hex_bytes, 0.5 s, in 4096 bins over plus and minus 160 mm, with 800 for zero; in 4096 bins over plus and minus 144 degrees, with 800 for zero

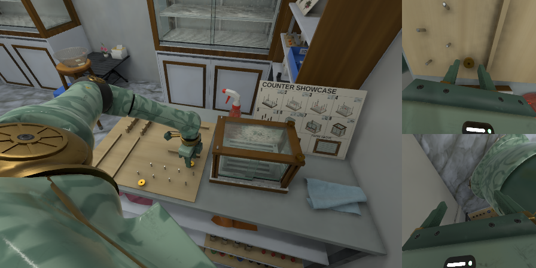R 158 876 -284, 1 100 1, -91 1 42, 110. L -41 615 461, -1 100 0, 37 1 93, 42. Base. Camera 1517, 0 71 71, 100 0 0

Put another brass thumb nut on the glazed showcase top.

8008008008008008000017FE8048D67FD80280ED99800800800
